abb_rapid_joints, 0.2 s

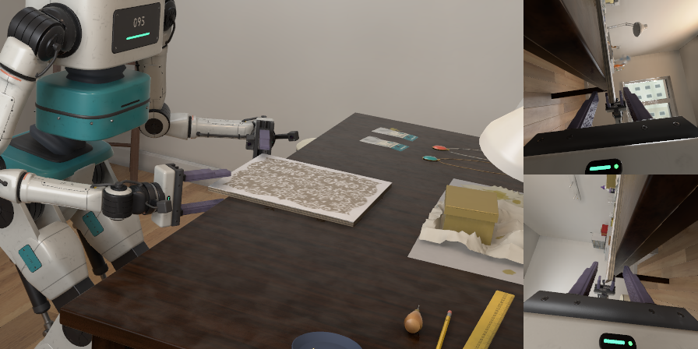R joints -18 16 -11 110 -77 42 -1, 404 -29 5, 53 85 0, 0 0 -100, 60. L joints -7 12 29 92 -77 95 1, 396 223 4, 40 -92 0, 0 0 100, 60. Torso joints 247. Camera 1155 -1714 676, -35 88 -32, 91 39 10
T_ROB_R: MoveAbsJ [-17.9,16.4,-11.2,110.0,-77.2,42.1,-1.3], vmax, fine, tool0;
T_ROB_R: g_MoveTo 60.0;
T_ROB_L: MoveAbsJ [-7.1,11.6,29.3,91.6,-76.5,94.6,0.9], vmax, fine, tool0;
T_ROB_L: g_MoveTo 60.0;
Set_torso [246.9];

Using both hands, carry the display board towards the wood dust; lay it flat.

T_ROB_R: MoveAbsJ [-17.8,16.0,-12.1,110.2,-78.2,41.2,-1.0], vmax, fine, tool0;
T_ROB_L: MoveAbsJ [-7.5,11.1,28.9,92.5,-77.0,94.0,1.1], vmax, fine, tool0;
